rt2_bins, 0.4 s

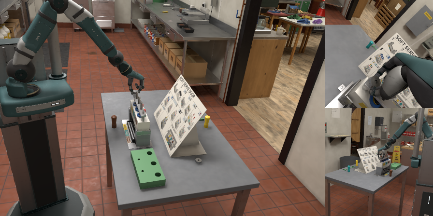R 128 538 1054, 0 2 -100, 15 99 2, 14, tips 11 24 125, 18 62 126, 6 43 73. Base. Camera 1329 -102 1714, -72 49 -49, 53 84 7

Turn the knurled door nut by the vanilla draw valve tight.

0 128 128 128 128 128 128 204 127 115 130 126 141 131 128 128 128 128 128 128
